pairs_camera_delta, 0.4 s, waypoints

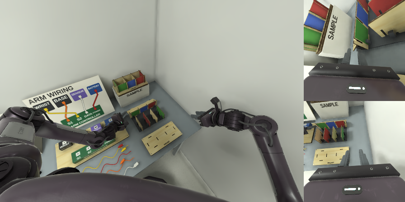R 247 78 634, -38 0 92, 84 -42 35, 29. L -189 99 815, 25 -39 89, 32 90 30, 21. Base. Head 11 50. Camera 750, 0 -64 -77

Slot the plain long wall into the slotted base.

R: position x=+0 y=+0 z=+0 | L: position x=+11 y=-15 z=+33 rotation rx=+0.3 ry=-0.6 rz=+0.0 | base forward=+0 left=+0 turn_left=+0.0 | head pan=-0.2 tilt=+0.0
